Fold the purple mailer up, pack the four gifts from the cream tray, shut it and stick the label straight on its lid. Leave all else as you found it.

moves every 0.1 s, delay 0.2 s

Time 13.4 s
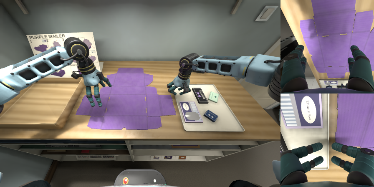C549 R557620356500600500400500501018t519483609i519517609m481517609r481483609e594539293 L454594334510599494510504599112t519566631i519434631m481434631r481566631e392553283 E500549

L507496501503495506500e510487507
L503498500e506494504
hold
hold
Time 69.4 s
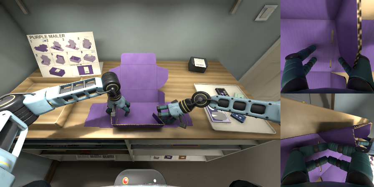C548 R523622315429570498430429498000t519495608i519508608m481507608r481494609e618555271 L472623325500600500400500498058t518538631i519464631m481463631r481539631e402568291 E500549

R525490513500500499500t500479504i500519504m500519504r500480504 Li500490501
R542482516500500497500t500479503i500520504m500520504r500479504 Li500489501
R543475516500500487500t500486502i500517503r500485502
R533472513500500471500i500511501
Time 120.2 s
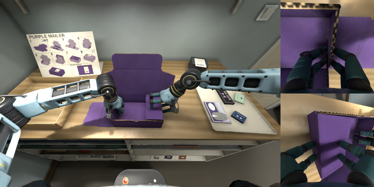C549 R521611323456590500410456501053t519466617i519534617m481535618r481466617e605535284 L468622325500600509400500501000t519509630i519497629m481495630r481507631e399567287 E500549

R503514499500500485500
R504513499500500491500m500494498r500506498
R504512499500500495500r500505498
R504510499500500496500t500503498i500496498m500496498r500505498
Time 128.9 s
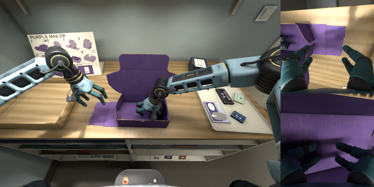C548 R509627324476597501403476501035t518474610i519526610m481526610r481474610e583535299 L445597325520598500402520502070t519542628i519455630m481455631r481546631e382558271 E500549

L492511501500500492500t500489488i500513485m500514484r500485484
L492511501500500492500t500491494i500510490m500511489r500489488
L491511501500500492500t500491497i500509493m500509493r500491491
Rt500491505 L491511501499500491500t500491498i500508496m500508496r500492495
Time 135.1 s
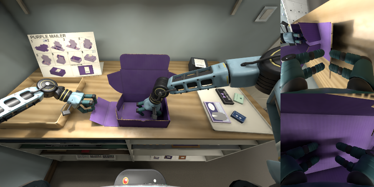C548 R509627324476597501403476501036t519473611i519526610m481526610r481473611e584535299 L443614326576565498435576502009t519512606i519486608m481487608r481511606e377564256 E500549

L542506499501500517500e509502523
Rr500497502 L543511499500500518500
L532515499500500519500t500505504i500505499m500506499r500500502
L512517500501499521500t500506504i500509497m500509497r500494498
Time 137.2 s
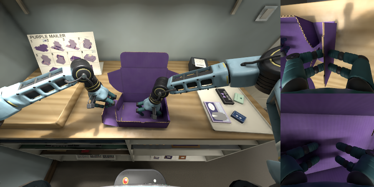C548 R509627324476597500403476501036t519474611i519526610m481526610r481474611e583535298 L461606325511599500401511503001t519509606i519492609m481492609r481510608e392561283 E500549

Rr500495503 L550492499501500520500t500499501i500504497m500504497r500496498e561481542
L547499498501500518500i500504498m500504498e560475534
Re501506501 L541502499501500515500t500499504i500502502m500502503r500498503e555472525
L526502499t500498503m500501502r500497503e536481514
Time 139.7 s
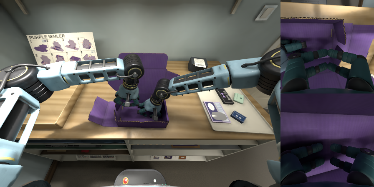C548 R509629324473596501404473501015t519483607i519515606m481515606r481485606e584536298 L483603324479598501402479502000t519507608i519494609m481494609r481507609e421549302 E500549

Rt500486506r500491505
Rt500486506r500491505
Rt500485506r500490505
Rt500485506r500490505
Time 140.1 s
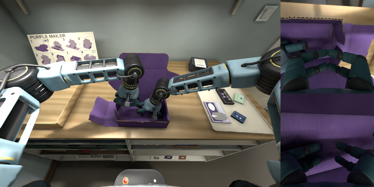C548 R509628324474597501403474501031t519478607i519526611m481526610r481479608e584535298 L483604324480598501402480502000t519507608i519494609m481494609r481507609e422549302 E500549

Rt500484507r500489506 Lm500501499
Rt500484507r500489506 L499495500500500496500t500504502i500498501m500497501r500503501
Rt500483507r500488506 L496488500500500490500t500515507i500485506m500484506r500515506
Rt500482508r500488507 L491481500499500484500t500522508i500473508m500473508r500526508
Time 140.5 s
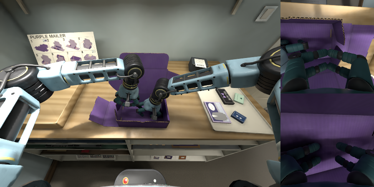C548 R509628324474597501403474501033t519477608i519526611m481526611r481477608e584535298 L483603324481598501402481502000t519508609i519494610m481494609r481508609e421549302 E500549

Rr500487507 L485477501499500482500t500524506i500473506m500473507r500525507
Rt500481508r500487507 L477472501499500478500t500515502m500482503
Rt500481508r500486507 L468467501499500475500t500507501i500492501m500492501
L459471501499500472500i500497500r500502500
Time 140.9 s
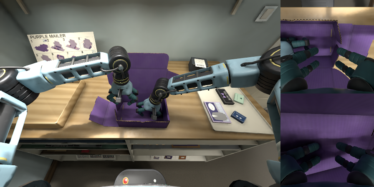C548 R509627324474597501403474501035t519476609i519526611m481526611r481476609e584535298 L480597324498600500400498503045t519532617i519470617m481469617r481531617e413549298 E500549

Rt500481508r500486507 L451479502499500470500
Rt500481507r500486506 L446492502499500470500
Rt500481507r500486506 L444501502499500471500
Rt500481507r500485506 L446512502499500472500t500499500i500501500m500501500
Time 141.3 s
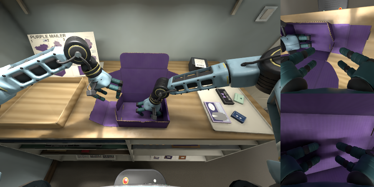C548 R509627324475597501403475501035t519475610i519526611m481526611r481475610e584535299 L466588325531595500405531503053t519535617i519465617m481465617r481534617e393552284 E500549

L450521502499500472500i500501500
L461533502499499475500i500501500
L474544502500499480500i500499500
Rt500481507r500484506 L487548501500499486500i500499500
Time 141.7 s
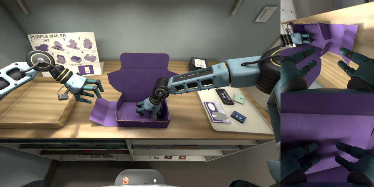C548 R509627324475597501403475501036t519475610i519526611m481526611r481475610e585535299 L449592325561579498421561502052t519534617i519466617m481466617r481534617e379556263 E500549

L495545501500499490500
L498532500500500494500
L500517500
hold
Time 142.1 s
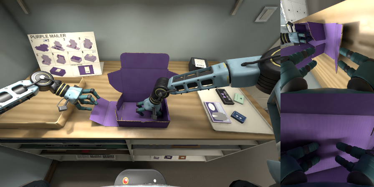C548 R509627324475597501403475501036t519475610i519526611m481526611r481475610e585535299 L444607326575567498433575502052t519534617i519465617m481466618r481534617e377560256 E500549

Rt500480507r500483506
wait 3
Rr500483506
Rt500480506r500482506 L504500501
hold
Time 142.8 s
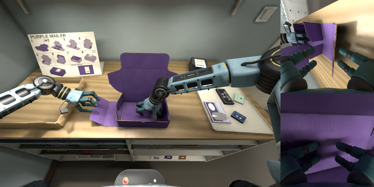C548 R509627324475597501403475501036t519474610i519526611m481526611r481474611e585535299 L443610325576566498434576502052t519534617i519465617m481466618r481534617e377561256 E500549

L504499501
L503499501
hold
hold
R506513499 L502505500500500502500t500492493i500508493m500508493r500492493
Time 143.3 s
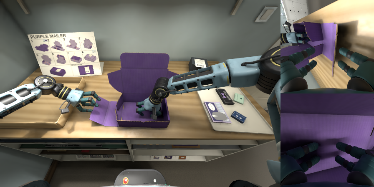C548 R509627324475597501403475501036t519474610i519526611m481526611r481474611e585535299 L444610326575566498434575502052t519534617i519465617m481466618r481534617e377561256 E500549

R505512499r500481505 L503509500500500504500t500490492i500511492m500510492r500489492
L503513500500500506500t500491493i500510493m500510493r500490493
Rr500482505 L503514500500500507500t500491497i500509496m500508496r500491496
L503513500500500506500t500491499i500509498m500509498r500491498
Rr500483505 L503510500500500505500t500498499i500504498m500503498r500496498
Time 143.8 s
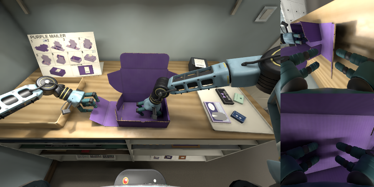C548 R509627324475597501403475501037t519473611i519526611m481526611r481473611e584535299 L444612326573568498432573502034t519525610i519475611m481475611r481525610e377561257 E500549

L504507500500500504500t500497500i500504500m500504500r500496500
Rt500482505 L505506501500500504500t500498499i500503499m500503499r500497499
L505505501500500504500t500494497i500507496m500508496r500493496
Rr500484504 L506505501500500504500t500499499i500502499m500502499r500498499
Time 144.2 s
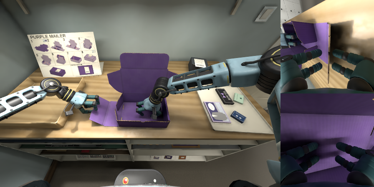C548 R509627324475597501403475501037t519473611i519526611m481526611r481473612e584535299 L444616325569572498428569502020t519518609i519482608m481481609r481518608e377562258 E500549

L506505500t500497499i500505498m500505498r500496498
L506505500500500503500t500502502i500498503m500498503r500502503
Rt500483505
Rr500485504 Lm500497502
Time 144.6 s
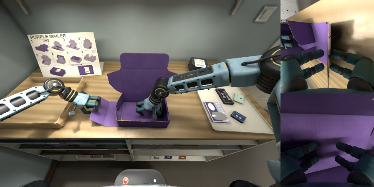C548 R509627324475597501403475501037t519473611i519526611m481526611r481473611e584535299 L446618325566575498425566502012t519514607i519486607m481486607r481514606e378562259 E500549

hold
Lt500495500i500505500m500505500r500495500
Lm500505500r500495500
Lt500495500i500505500m500505500r500495500
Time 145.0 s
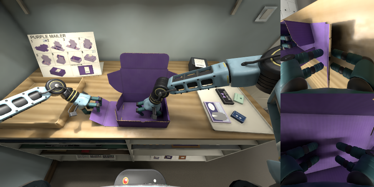C548 R509627324475597501403475501037t519473611i519526611m481526611r481473611e584535299 L446619325565576498424565502015t519516609i519484609m481484609r481515609e378562259 E500549

Rt500484504r500486503 Lt500495500i500505500m500505500r500495500
Lt500495500i500505500m500505500r500495500
Lt500495500i500505500m500505500r500495500
Lt500500499i500501500m500501500r500499500
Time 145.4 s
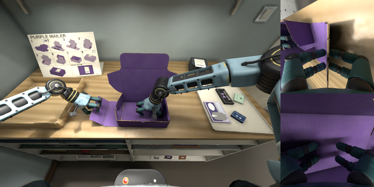C548 R509627324475597501403475501037t519473611i519526611m481526611r481473611e584535299 L446619325565576498424565502001t519508609i519491609m481491609r481509609e378562259 E500549

R503513499 Lt500498497i500504496m500504496r500496496
Lt500495495i500508492m500508492r500492492
Rr500486503 Lt500493495i500511491m500510491r500490491
Lt500494496i500510493m500509493r500491493
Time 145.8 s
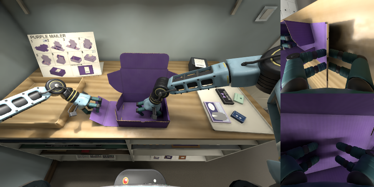C548 R509627324475597501403475501037t519473611i519526611m481526611r481473611e584535299 L446619325565576498424565502000t519508608i519492609m481492609r481508609e378562259 E500549

hold
Li500509493
hold
Rr500486503
hold
hold
Rt500484505
Rr500487503
L500501501
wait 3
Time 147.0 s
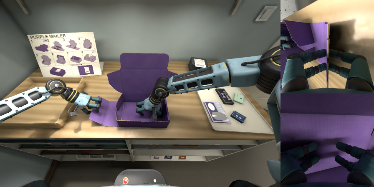C548 R509627324475597501403475501037t519474611i519526611m481526611r481473611e584535299 L446619325565576498424565502000t519507608i519493608m481493608r481507608e378562259 E500549

L510492500500500510500
L519484500500501519500
L527477500500501527500e511492529
L530475500501500529500e517489538
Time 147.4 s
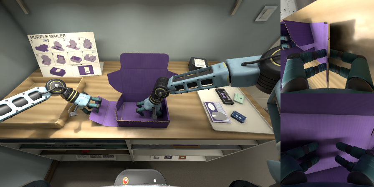C548 R509627324475597501403475501037t519474611i519526611m481526611r481473611e584535299 L446619325563578498422563502000t519507608i519493608m481493608r481507608e378562260 E500549

L531475500501500530500e523490544
L532476500501500530500e530489549
L534478500501500528500
L537480500502500525500
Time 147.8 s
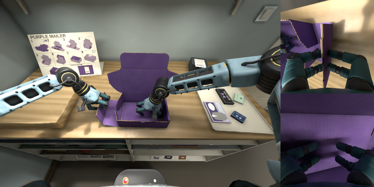C548 R509627324475597501403475501037t519474611i519526611m481526611r481473611e584535299 L454611325535594498406535503000t519507607i519493609m481493609r481507608e383560271 E500549

L539483499502500522500t500494496i500511489m500510490
L541486499501501519500
Rt500483506r500486504 L544491499501501517500
R502501501500500500500 L503500501500500500500
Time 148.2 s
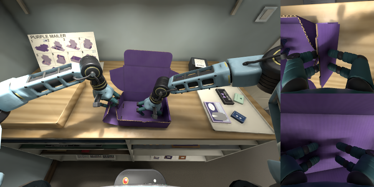C548 R510626324476597501403476501036t519474610i519526611m481526611r481474610e585534298 L465606325502600500400502503002t519509608i519491612m481491612r481509608e400555291 E500549

R502499502t500484505r500490503 L490503501
Rr500494501
Rt500488501r500500498 Li500510491m500510491r500492496
Rt500492499r500503497
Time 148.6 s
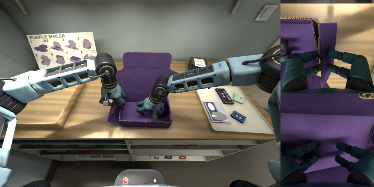C549 R509626324477597500403477502041t519469614i519526611m481526611r481470614e582534298 L466604325496600500400496503000t519506606i519492610m481492610r481506606e399555291 E500549

Rt500494497r500503497
R501502499t500495497
Rt500495497
Rt500497497
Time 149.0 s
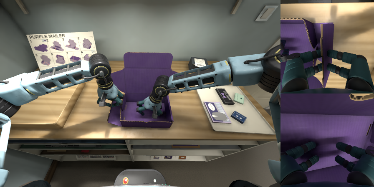C549 R510625324477597501403477501042t519468615i519526611m481526611r481473612e583533297 L465605324499600500400499503000t519506606i519492610m481492610r481506606e398555289 E500549

Rt500497497
Rt500501498
Rt500501499
Rt500501499 Lt500496497i500509493m500509493r500492495
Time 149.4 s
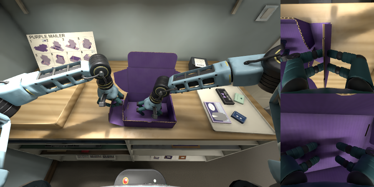C549 R510626324476597501403476501038t519472612i519526611m481526611r481474611e584533297 L466605324499600500400499503000t519506607i519492610m481492609r481506606e398555289 E500549

R500503498500500501500
R500507498500501502500
R500510497500501503500
R501512497500501503500
R501511497t500499501r500499501
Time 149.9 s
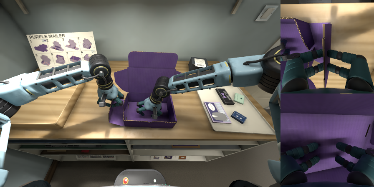C549 R509626323475597501403475501036t519474610i519526611m481526611r481474610e584534297 L466605324499600500400499502000t519506606i519492610m481492610r481506606e398555289 E500549

hold
Rt500496503r500496503 Lt500495496m500509494r500492494
Rt500495504r500495504
Rt500494505r500494505
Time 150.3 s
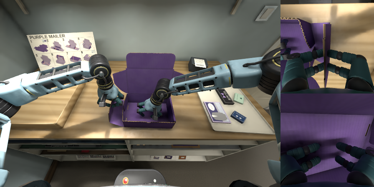C548 R510628324473596501404473502033t519477608i519526611m481526611r481477608e584535298 L465605324499600500400499503000t519506606i519492610m481492610r481505606e398556289 E500549

Rt500493505r500493505
Rt500492506r500492506
Rt500491506r500492506
Rt500491506r500491506
Rt500490506r500491506 L503499500i500509494r500492493
Rt500490506r500490506 L505498500
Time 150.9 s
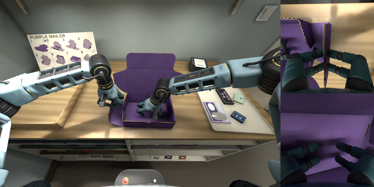C548 R510628324474597501403474502034t519476609i519526611m481526611r481476609e584535298 L466605325499600500400499503000t519506606i519492610m481492610r481505606e398556290 E500549

Rt500490506 L507497500
Rt500489506r500490506 L508497500
Rt500489506r500490506 L509497500
Rt500489506r500489506 L509498500
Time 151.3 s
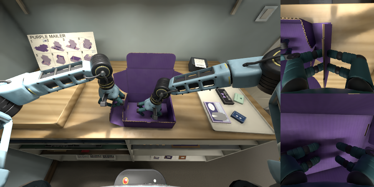C548 R510627324474597501403474502035t519475610i519526611m481526611r481475610e584535298 L467605325499600500400499502000t519506606i519492610m481492610r481505606e400555291 E500549

Rt500489506 L509498500500500499500
Rt500489506 L508498500
Rt500488506r500489505 L509498500
L509498500
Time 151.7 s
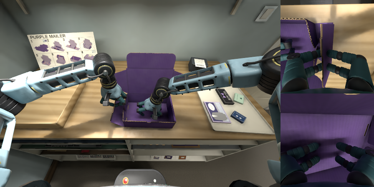C548 R510627324474597501403474502035t519475610i519526611m481526611r481475611e584535298 L470604325500600500400500503000t519506606i519492611m481491611r481506606e402555292 E500549

Rr500489505 L509498500
Rr500489505 L509498500
L509499500500500501500
Rt500488505 L510499500500500502500
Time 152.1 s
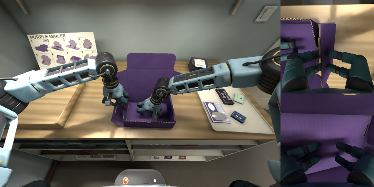C548 R510627324475597501403475502036t519474611i519526611m481526611r481474611e584535298 L472603325500600500400500503000t519506606i519491611m481491611r481506606e403555293 E500549

Rr500488505 L510499500500500503500
L510499500
Rt500488506 L510499500500500502500
L509499500500500502500
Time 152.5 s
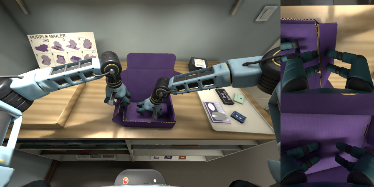C548 R509627324475597501403475502036t519474611i519526611m481526611r481474611e584535298 L475603324497600500400497503000t519506606i519491612m481491612r481506606e407554295 E500549

L510499500500500502500
L510499500500500502500
Rt500487505 L510499500500500502500
L509500500500500503500
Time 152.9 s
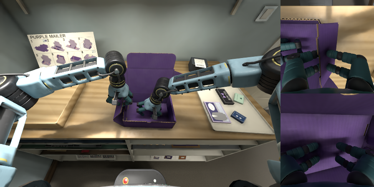C548 R509627324475597501403475502036t519474611i519526611m481526611r481474611e584535298 L477602324494600500400494503000t519506606i519491612m481491612r481506606e409554297 E500549

L508500500
hold
hold
L503501500
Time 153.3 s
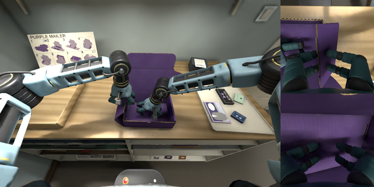C548 R509627324475597501403475502037t519474611i519526611m481526611r481474611e584535298 L479602324491600500400491503000t519506606i519491612m481490612r481506606e413553299 E500549

hold
Lt500495496i500511490m500511491
hold
R503511499500500506500
R503510499500500509500 L503501500
R503509499500500513500 L508501500500500501500
R503508499501500515500 L514502499500500502500
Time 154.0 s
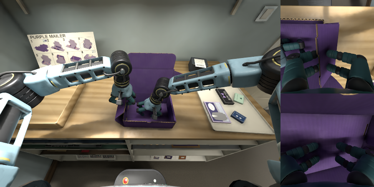C548 R509627324473596501404473502037t519474611i519526611m481526611r481473611e586535298 L479602324491600500400491503000t519506606i519491612m481490612r481506606e413553299 E500549

R503508499501500515500 L518503499500500503500
R503508499500500514500 L520503498500500503500
L518504498500500503500
R502510499500500506500 L517504498500500503500t500496498i500513490m500513490r500492496
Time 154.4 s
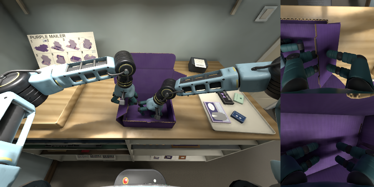C548 R509626324461592502408461502037t519474611i519526611m481526611r481473611e591538296 L482602324489599500401489503000t519506605i519490612m481490612r481506605e416553300 E500549

L516505498500500503500
R501510499 L515505498500500503500
L511504499
hold
